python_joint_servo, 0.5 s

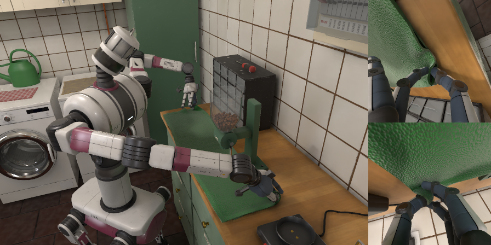R joints 108 4 57 40 -37 -38 -109, 826 12 913, 41 52 -75, -62 76 19, 0, tips 0 -4 145, 23 -6 143, 0 13 149, -23 -6 143. L joints 90 136 89 117 -59 -70 -113, 233 547 909, 30 -36 -88, -1 92 -38, 2, tips 0 11 146, 23 -99 132, 0 -8 148, -23 -101 131. Torso joints 154. Camera 920 -774 1640, -43 76 -49, 88 47 -6
right.servo_j([1.888, 0.072, 0.998, 0.694, -0.640, -0.658, -1.906])
right.gripper.move(0.000)
right.move_thumb(0.000, -0.004, 0.145)
right.move_index(0.023, -0.006, 0.143)
right.move_middle(0.000, 0.013, 0.149)
right.move_ring(-0.023, -0.006, 0.143)
left.servo_j([1.569, 2.379, 1.552, 2.049, -1.022, -1.217, -1.977])
left.gripper.move(0.002)
left.move_thumb(0.000, 0.011, 0.146)
left.move_index(0.023, -0.099, 0.132)
left.move_middle(0.000, -0.008, 0.148)
left.move_ring(-0.023, -0.101, 0.131)
torso.move(0.154)

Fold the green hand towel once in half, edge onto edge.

right.servo_j([1.885, 0.072, 0.999, 0.692, -0.640, -0.656, -1.909])
right.move_thumb(0.000, 0.010, 0.138)
right.move_middle(0.000, -0.002, 0.143)
right.move_ring(-0.023, -0.005, 0.144)
left.servo_j([1.528, 2.374, 1.575, 2.063, -1.045, -1.170, -1.835])
left.gripper.move(0.000)
left.move_thumb(0.000, -0.006, 0.138)
left.move_index(0.023, -0.095, 0.135)
left.move_middle(0.000, 0.018, 0.135)
left.move_ring(-0.023, -0.095, 0.136)
